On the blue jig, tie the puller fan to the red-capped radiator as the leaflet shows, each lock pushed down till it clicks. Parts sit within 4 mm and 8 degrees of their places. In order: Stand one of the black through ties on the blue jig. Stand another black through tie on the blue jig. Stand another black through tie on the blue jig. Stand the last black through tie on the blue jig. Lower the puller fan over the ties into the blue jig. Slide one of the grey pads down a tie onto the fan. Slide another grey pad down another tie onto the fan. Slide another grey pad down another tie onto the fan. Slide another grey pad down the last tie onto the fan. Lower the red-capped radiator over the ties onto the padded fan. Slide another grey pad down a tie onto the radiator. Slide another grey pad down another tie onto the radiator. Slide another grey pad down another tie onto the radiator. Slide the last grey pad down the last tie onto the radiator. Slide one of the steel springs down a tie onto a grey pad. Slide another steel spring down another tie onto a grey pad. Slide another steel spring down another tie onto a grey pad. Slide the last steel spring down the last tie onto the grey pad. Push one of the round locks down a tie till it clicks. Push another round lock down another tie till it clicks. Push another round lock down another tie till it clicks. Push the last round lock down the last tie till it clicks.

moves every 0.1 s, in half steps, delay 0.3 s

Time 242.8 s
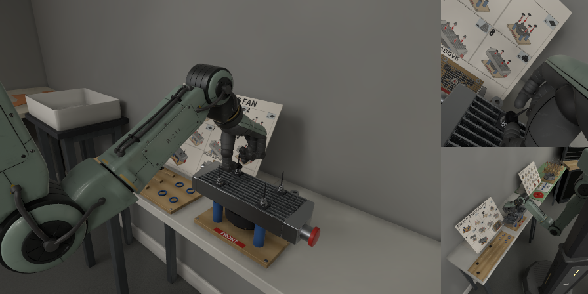C522 R518580411504600503568495573014t522533629i523579631m508552589r487548580e445562329

R451502541498502500500
R438528552498504502500
R431540555500504502500
R431542555500506502500
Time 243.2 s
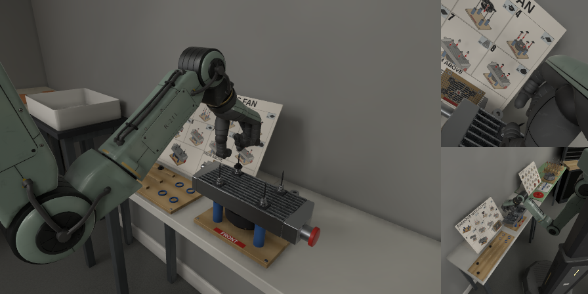C522 R513573415504600503568495573014t522533629i523579631m508552589r487548580e446562332

R433540557500506502500
R433540557500504502500
R433540557500504502500
R433540557500506502500
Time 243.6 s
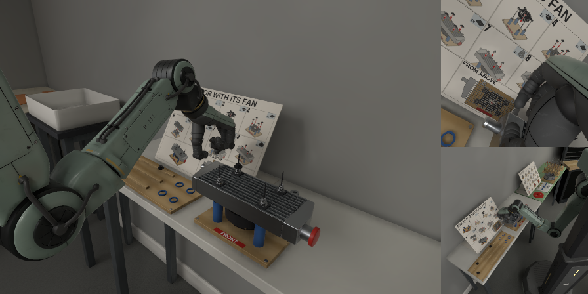C522 R498582427503600502571497570014t522533629i523579631m508552589r487548580e441562333

R433538555500506502500
R433540555498506502500
R433540555
R433540555500504502500
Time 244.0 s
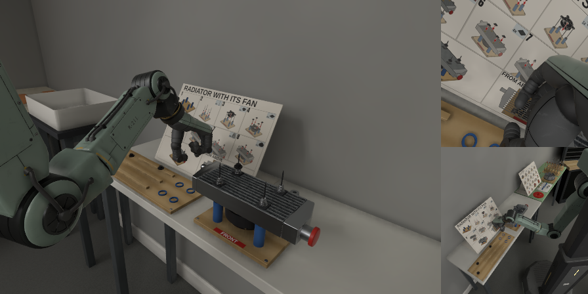C522 R483591440502600501574498567014t522533629i523579631m508552589r487548580e439562337

R436538552
R442534549500502502500
R454526539
R470516524502502500500
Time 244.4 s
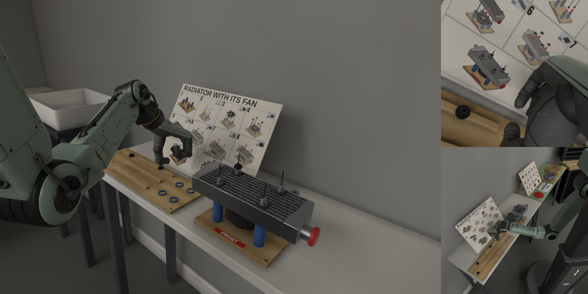C522 R468600452501600500577500564014t522533629i523579631m508552589r487548580e436560345

R486508511
hold
R500498500
hold
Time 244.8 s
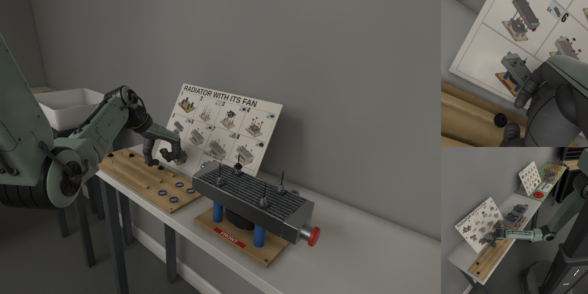C522 R459605460501600500578500563014t522533629i523579631m508552589r487548580e433558352

hold
R496514503
R493526507
R495526505
R498518502
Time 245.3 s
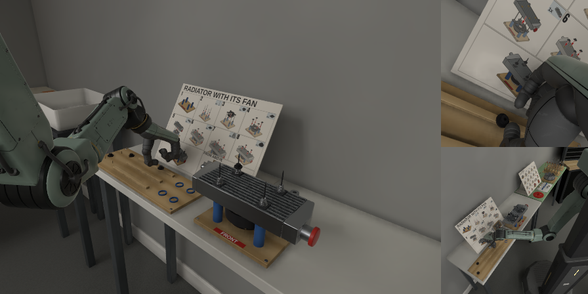C522 R459605460500600500578500563014t522533629i523579631m508552589r487548580e433558352

R500510500
hold
hold
hold
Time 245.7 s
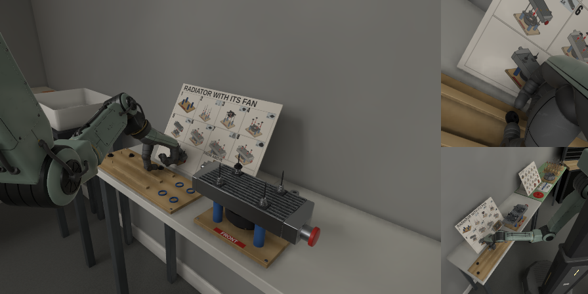C522 R458610461500600500578500563014t522533629i523579631m508552589r487548580e433558352

Rt500504500i500496500
Rt500505500i501494500
hold
Ri501494500
Rt500501500i500494500
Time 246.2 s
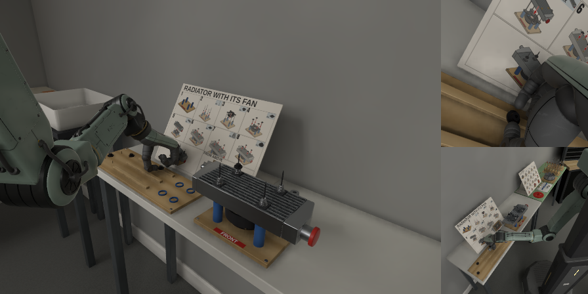C522 R458611461500600500578500563011t522535629i523578631m508552589r487548580e433558352

Rt500497500i500499499
Rt500500499i500498498m500500499r500500499
Rt501502498i501498498m500500496r500500496
Rt501504499i501496499
